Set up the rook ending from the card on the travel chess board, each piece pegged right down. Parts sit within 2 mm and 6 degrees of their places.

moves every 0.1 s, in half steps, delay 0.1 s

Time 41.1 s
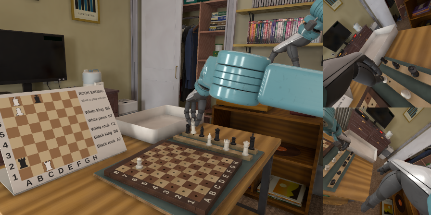C513 R604514448500600500447500585096t515488623i521606624m504606625e681480461 L532560449500600500546500411004t516461624i521445624m504440626e536511354

L498500498t498496499i500501500
L489500489t498494498
L476500476500502500500m501506498
L457500456500504500500
L443500441500504500500
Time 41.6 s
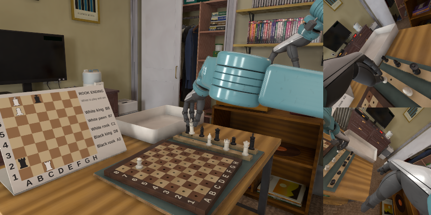C513 R604514448500600500447500585096t515488623i521606624m504606625e681480461 L528560446500600500545500411004t516461624i521446624m504440626e534512349

L432500430500504500500
L426500426500504500500i500501500m500506497e493508433
L424500423500504500500e497506436
L424498423500504500500t498494498m501507497e501506438
L424498423500504500500t498492497i500502499
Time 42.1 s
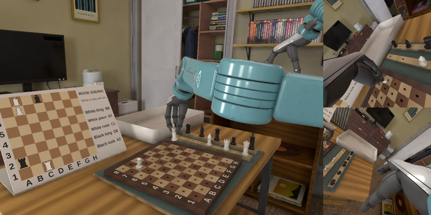C513 R604514448500600500447500585096t515488623i521606624m504606625e681479461 L509560427500600500541500409003t516462624i521446624m503440626e533514332

L424500423t498490496i500503498
L424502423498504500500t498488496i500504498m500508496
L426500424t498487495i499504498m500509496
L430502428500502500500t499486495i499505499m500510496
L435506436500502502500
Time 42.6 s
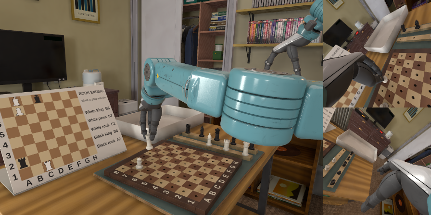C513 R604514448500600500447500585096t515488623i521606624m504606625e681480461 L489560406500600500539500408002t516461624i521448623m504440626e534518322

L454514454m501510495
L472518472t498486495i500504498
L489516489
L496510498
hold
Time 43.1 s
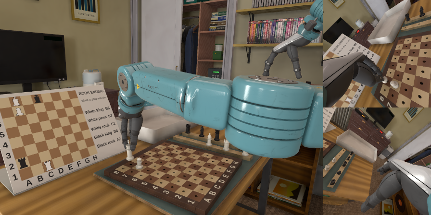C513 R604514448500600500447500585096t515488623i521606624m504606625e681480461 L481563398500600500538500407001t516461624i521449623m503440625e534519320

L502502500
hold
L500500500
hold
hold
L500502500
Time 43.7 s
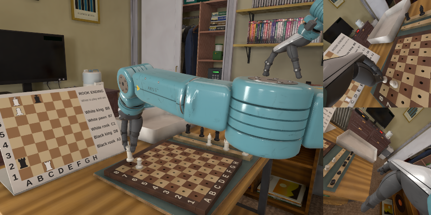C513 R604514448500600500447500585096t515488623i521606624m504606625e681479461 L481564398499600500538500408001t516460624i521449623m503440625e534519320

L502504500
L502506500
L500508500
L502512498t497487495
L504514496500500498500
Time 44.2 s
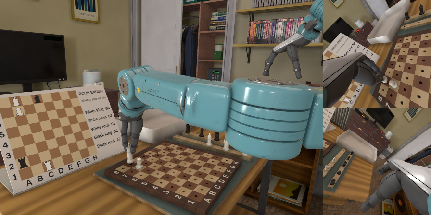C513 R604514448500600500447500585096t515488623i521606624m504606625e681479461 L481565398499600500538500407001t516460624i521449623m503440625e534520320

L504510496
hold
hold
L500510496t498489496m501509496
L500516496t497490497i500501500
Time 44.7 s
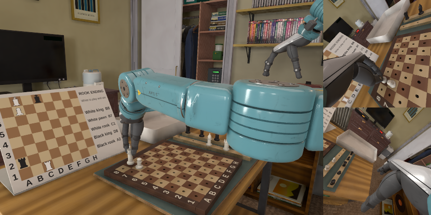C513 R604514448500600500447500585096t515488623i521606624m504606625e681480461 L481566397500600500538500407000t515460624i521450623m503440625e534520319

L500520496t497491497m501509497
L500520496t497492497i499500500m501508497
L500522496t497493497
hold
Lt498495498i501498500m501506498
Lt499496499i501496501m501505499
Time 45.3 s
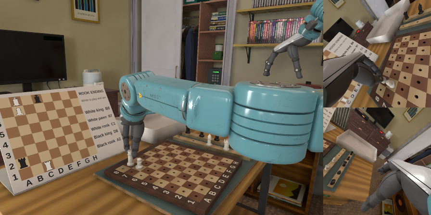C513 R604514448500600500447500585096t515488623i521606624m504606625e681480461 L482567398499600501538502408002t516461624i521449623m504440624e534521319

Lt499497499i500497501m500504499
L498516496t499499500i499500501m500501500
L498512496t499501500i499501500m499500500
L498508498t499501500i500499500m500499500
L498504498t500502500i500498500m500498500
L498500498t500503500i500497500m500497500
L498496500t499509500i500492501m500494500
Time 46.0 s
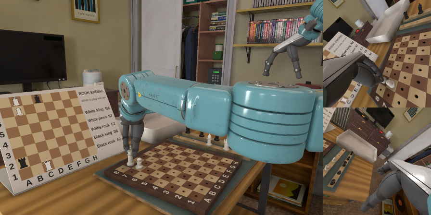C513 R604514448500600500447500585096t515488623i521606624m504606625e681480461 L482567398500600500538500407004t516462624i520448623m503439624e534521319

L498494502t499511500i500486502m501490501
L500492502t500504500i501489502m501495501e500490502
L500480500t500504500i501486501m501493500
L502470500i501495501m500499500
L510466503t500503500i500499500m500502500
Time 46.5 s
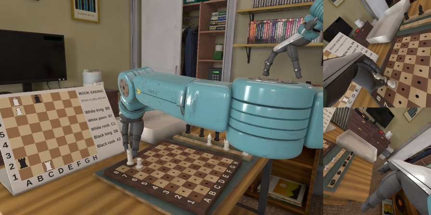C513 R604514448500600500447500585096t515488623i521606624m504606625e681479461 L481564398500600500538500407027t515472624i521431625m504428625e534519320

L521468510i500502500m500505500
L547478520
L572488530
L589494537
L597496542
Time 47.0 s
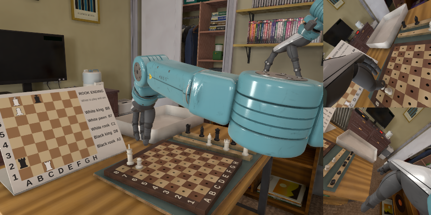C513 R604514448500600500447500585096t515488623i521606624m504606625e681479461 L491558401500600500538500408027t515474624i521432625m504432625e535518317

L599498542
L599500542e497490510
L599500540e497488518
L597498542e496486524
L599498542
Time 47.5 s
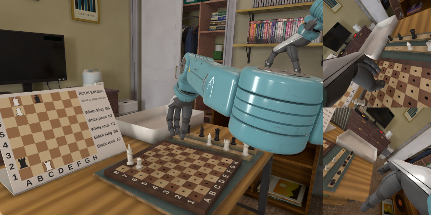C513 R604514448500600500447500585096t515488623i521606624m504606625e681480461 L520557414500600500538500408027t515474624i521432625m504432625e534515320

L599498542
L597500542
L597500542
L593502538e499482562
L583506535e501482560
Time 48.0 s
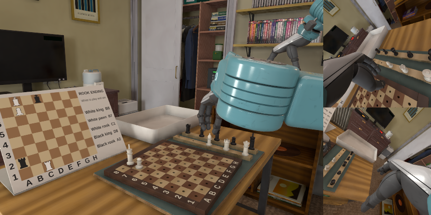C513 R604514448500600500447500585096t515488623i521606624m504606625e681479461 L543557424500600500538500408027t515474624i521432625m504432625e533513330

L558512525
L535518515
L516516505
L504510500
L500504500
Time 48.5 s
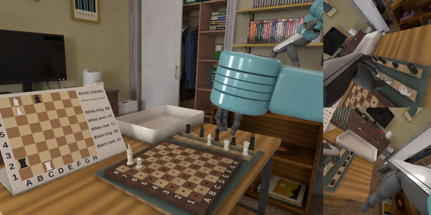C513 R604514448500600500447500585096t515488623i521606624m504606625e681480461 L557560429500600500538500408027t515474624i521432625m504432625e533511340

hold
hold
L498514502
L498528504t500499500i500501500m500502500
L498538504t501498500m500501500
